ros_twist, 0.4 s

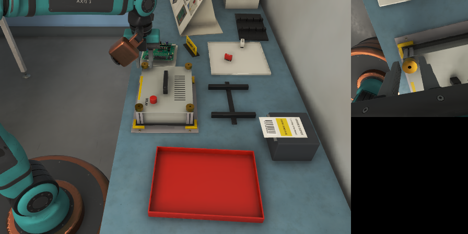R 380 374 76, 0 0 -100, 100 10 0, 32. Camera 582 -466 671, -8 70 -70, 99 11 0

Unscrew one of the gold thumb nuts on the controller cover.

twist: {linear: {x: 0.000, y: 0.001, z: -0.001}, angular: {x: 0.02, y: 0.01, z: -0.73}}
gripper: {position: 0.032}
